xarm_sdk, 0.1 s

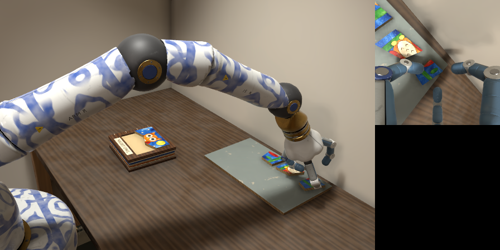R 782 -157 50, 50 -9 -86, 25 -94 25, 53, tips 0 -34 135, 30 17 136, -30 17 135. Base. Camera 67 -632 596, 50 73 -46, 83 -56 1
arm.set_servo_cartesian([781.8, -156.6, 50.2, 164.1, -26.4, 22.4])
arm.set_gripper_position(315)
arm.move_thumb(0.0, -34.4, 135.3)
arm.move_index(29.7, 17.4, 135.5)
arm.move_middle(-29.6, 17.1, 135.2)
base.move(0.0, 0.0, 0.0)

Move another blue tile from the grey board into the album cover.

arm.set_servo_cartesian([782.7, -156.5, 49.7, 164.2, -26.9, 21.8])
arm.set_gripper_position(316)
arm.move_thumb(0.0, -33.9, 134.8)
arm.move_index(30.2, 17.2, 135.1)
arm.move_middle(-29.6, 17.0, 135.3)
